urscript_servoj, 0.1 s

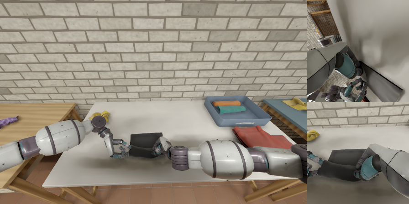R joints 72 47 -96 125 8 -59 123, 535 -6 829, 5 53 -85, 98 -20 -6, 1, tips 22 43 153, 24 74 155, 9 55 93. L joints 68 55 -77 95 123 -76 161, 536 156 834, 7 -91 -40, 90 -12 43, 1, tips 21 -43 153, 24 -74 155, 9 -54 93. Torso joints 516. Base. Head 0 38. Camera 175 0 1502, 79 0 -62, 0 -100 0
servoj([1.2623, 0.8286, -1.6815, 2.1832, 0.1338, -1.0324, 2.1428]) # right
rq_move(253) # right
set_thumb([0.022, 0.043, 0.153]) # right
set_index([0.024, 0.074, 0.155]) # right
set_middle([0.009, 0.055, 0.093]) # right
servoj([1.1870, 0.9661, -1.3484, 1.6619, 2.1382, -1.3191, 2.8082]) # left
rq_move(253) # left
set_thumb([0.021, -0.043, 0.153]) # left
set_index([0.024, -0.074, 0.155]) # left
set_middle([0.009, -0.054, 0.093]) # left
set_torso([0.516])
set_base([0.000, 0.000, 0.0000])
set_head([-0.0009, 0.6627])

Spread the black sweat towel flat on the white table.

servoj([1.2621, 0.8283, -1.6816, 2.1823, 0.1334, -1.0322, 2.1426]) # right
rq_move(254) # right
set_thumb([0.021, 0.043, 0.153]) # right
set_index([0.024, 0.074, 0.154]) # right
servoj([1.1859, 0.9709, -1.3466, 1.6597, 2.1400, -1.3233, 2.8027]) # left
rq_move(255) # left
set_thumb([0.022, -0.049, 0.152]) # left
set_index([0.025, -0.069, 0.154]) # left
set_middle([0.009, -0.054, 0.089]) # left
